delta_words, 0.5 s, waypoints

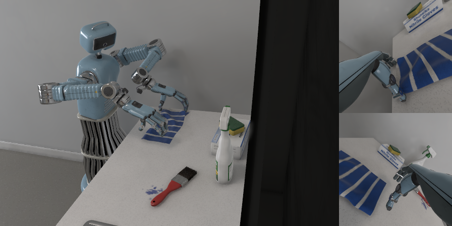R -132 682 1084, 0 100 0, 94 0 -34, 94, tips 16 34 127, 25 144 127, 7 144 127, -11 145 122, -27 148 106. L -45 743 1377, -1 100 0, -99 -1 12, 108, tips 16 -24 127, 25 -158 127, 6 -160 126, -11 -152 123, -28 -153 105. Camera 758, -4 49 87, 100 8 0

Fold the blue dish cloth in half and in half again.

R near 1t500500500i500500500r500500500l500500500 L down 4 cw 2 tipleft 1 close 16t500488502i500514503m501514502r500507500l500506501
